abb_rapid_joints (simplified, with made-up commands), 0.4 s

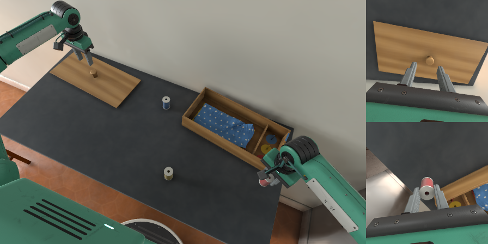R joints 104 68 -104 119 -85 87 -99, 486 -336 952, -2 1 -100, 50 87 0, 31. L joints 102 58 -100 74 96 -91 8, 660 502 992, 1 0 -100, 12 99 0, 46. Torso joints 586. Base. Camera 134 -127 1706, 49 16 -85, 38 -92 5
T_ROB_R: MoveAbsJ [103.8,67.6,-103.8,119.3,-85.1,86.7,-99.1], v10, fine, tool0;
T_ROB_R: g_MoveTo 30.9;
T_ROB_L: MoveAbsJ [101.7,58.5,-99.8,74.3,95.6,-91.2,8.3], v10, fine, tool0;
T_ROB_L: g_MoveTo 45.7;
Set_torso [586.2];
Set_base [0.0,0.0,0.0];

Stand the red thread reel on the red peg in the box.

T_ROB_R: MoveAbsJ [102.9,55.9,-101.0,101.8,-82.8,88.2,-121.1], v300, fine, tool0;
T_ROB_R: g_MoveTo 26.2;
T_ROB_L: MoveAbsJ [101.6,58.6,-99.8,74.3,95.7,-91.1,8.3], v10, fine, tool0;
